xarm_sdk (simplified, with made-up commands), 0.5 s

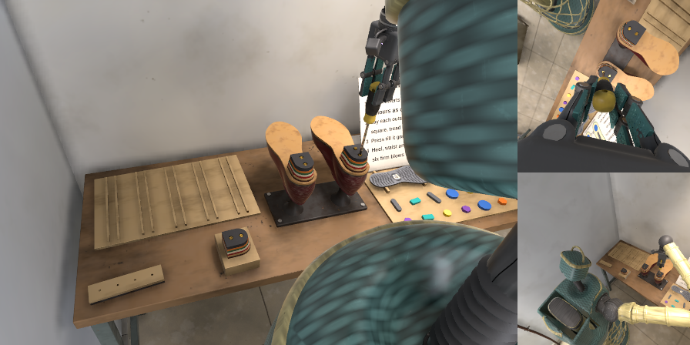R 571 -358 395, 0 -1 -100, 100 10 0, 30. Base. Camera 2 204 822, 66 -32 -67, -41 -91 3
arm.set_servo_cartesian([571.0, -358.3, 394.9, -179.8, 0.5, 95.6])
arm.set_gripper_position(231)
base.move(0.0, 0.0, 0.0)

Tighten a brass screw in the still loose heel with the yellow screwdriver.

arm.set_servo_cartesian([571.3, -357.3, 402.5, -179.4, 0.0, 121.4])
arm.set_gripper_position(1)
